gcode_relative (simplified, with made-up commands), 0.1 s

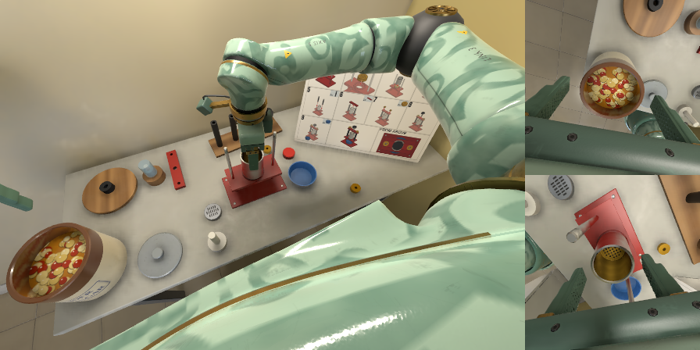R 405 -136 175, 0 0 -100, 95 -32 0, 76. L 422 343 253, 0 1 -100, 0 -100 -1, 110. Base. Head -26 60. Camera 124 -29 583, 45 -22 -87, -43 -90 0

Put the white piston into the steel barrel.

T1 G91 G1 X-4.7 Y6.0 Z18.4
